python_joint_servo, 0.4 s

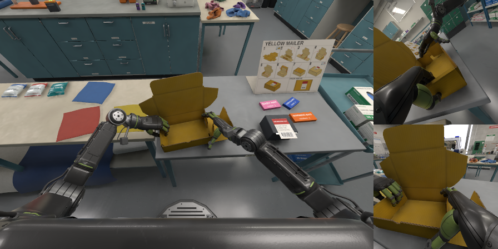R joints 11 39 -34 112 40 -36 44, 453 -84 877, 8 65 -76, 98 9 18, 96, tips 15 -35 108, 21 127 108, 4 128 110, -12 130 106, -30 122 87. L joints 21 28 -22 90 79 -71 -62, 457 120 843, 6 -28 -96, -20 94 -28, 13, tips 16 -36 122, 21 -63 124, 4 -64 124, -12 -68 121, -28 -64 109. Torso joints 470. Base. Head 0 54. Camera 94 0 1429, 59 0 -81, 0 -100 0
right.servo_j([0.185, 0.674, -0.591, 1.947, 0.705, -0.624, 0.760])
right.gripper.move(0.096)
right.move_thumb(0.015, -0.035, 0.108)
right.move_index(0.021, 0.127, 0.108)
right.move_middle(0.004, 0.128, 0.110)
right.move_ring(-0.012, 0.130, 0.106)
right.move_little(-0.030, 0.122, 0.087)
left.servo_j([0.365, 0.493, -0.388, 1.570, 1.386, -1.238, -1.089])
left.gripper.move(0.013)
left.move_thumb(0.016, -0.036, 0.122)
left.move_index(0.021, -0.063, 0.124)
left.move_middle(0.004, -0.064, 0.124)
left.move_ring(-0.012, -0.068, 0.121)
left.move_little(-0.028, -0.064, 0.109)
torso.move(0.470)
base.move(0.000, 0.000, 0.000)
head.move(-0.001, 0.944)

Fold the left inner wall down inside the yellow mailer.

right.servo_j([0.215, 0.689, -0.563, 2.113, 0.638, -0.804, 0.832])
right.move_thumb(0.015, -0.037, 0.106)
right.move_index(0.021, 0.130, 0.107)
right.move_middle(-0.005, 0.133, 0.104)
right.move_ring(0.001, 0.127, 0.104)
right.move_little(-0.031, 0.125, 0.084)
left.servo_j([0.360, 0.484, -0.390, 1.541, 1.391, -1.229, -1.116])
left.gripper.move(0.000)
left.move_thumb(0.019, -0.058, 0.113)
left.move_index(0.020, -0.048, 0.120)
left.move_middle(0.005, -0.053, 0.121)
left.move_ring(-0.012, -0.065, 0.121)
left.move_little(-0.027, -0.063, 0.109)
